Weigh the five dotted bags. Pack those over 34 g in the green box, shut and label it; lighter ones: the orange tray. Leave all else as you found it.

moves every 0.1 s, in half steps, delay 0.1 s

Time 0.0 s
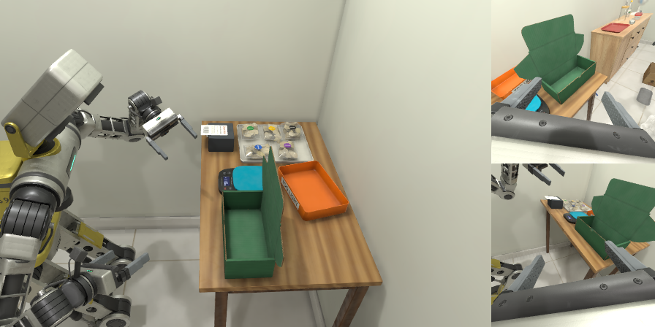C539 R440696396546529584585459467110e366732356 L462679489570537439429529436110e401715561

hold
R500496500 L500496500
R500486500e500486500 L500486500e500486500
R500474500e499472502 L500474500e498474499
R500462500e499462502 L500462500e498462499
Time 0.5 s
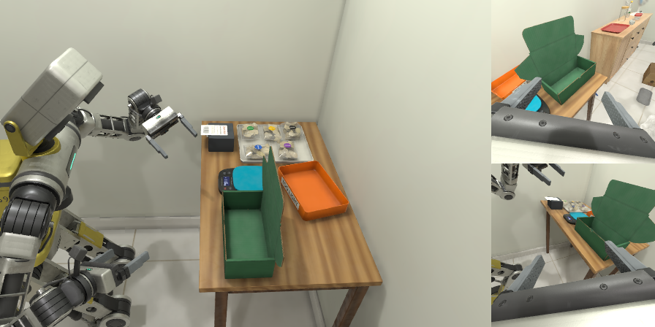C539 R440694395546529584585459467110e366731356 L462677489570537439429529436110e402714561

R500454500e502456497 L500454500e503454500
R500448500e506454492 L500448500e507450500
R500452500e504458495 L500454500e506454499
R500458500e500460500 L500458500e500460500
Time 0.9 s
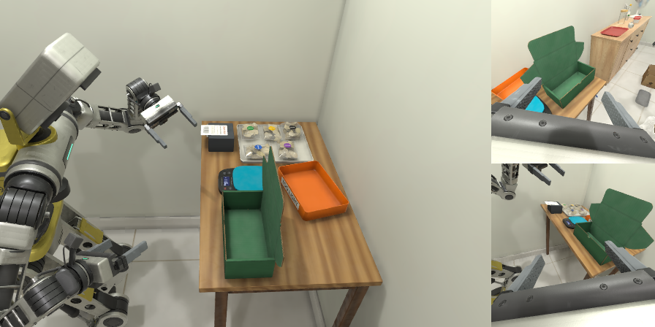C539 R440683395546530584585459467110e367722355 L462667489570537439429529436110e403704561

R500460500e499460502 L500460500e500460500
R500460500e499460502 L500460500e500460500
R500462500e499460502 L500460500e500460500
R500462500e499460502 L500460500e499460502
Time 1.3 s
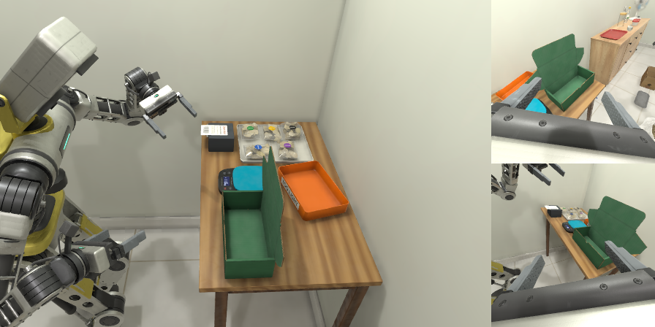C539 R440674395546529584585459467110e367713355 L462658489570538439429529436110e403695561

R500460500e500460500 L500460500e500460500
R500460500e500460500 L500460500e500460500
R500462500e499462502 L500462500e498462499
R500460500e499460502 L500462500e500460500
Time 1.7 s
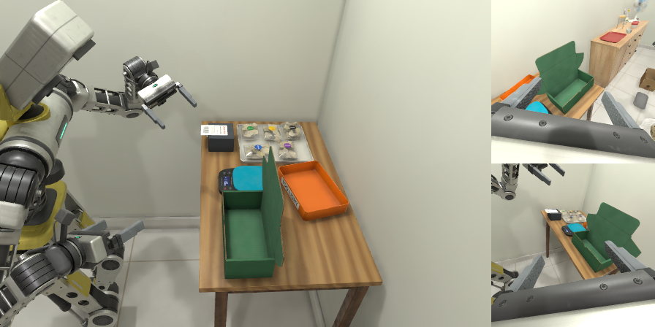C539 R440665395546529584585459467110e367704355 L462649489570537439429529436110e403686561

R500464500e498462503 L500464500e497462500
R500474500e493466510 L500474500e490470500
R500488500e494482508 L500488500e492484501
hold
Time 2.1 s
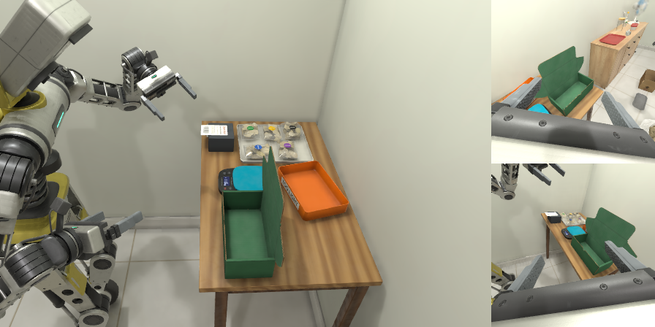C539 R440659395546529584585459467110e366696356 L462642489570537439429529436110e402679561

hold
hold
hold
L489524477504500511500
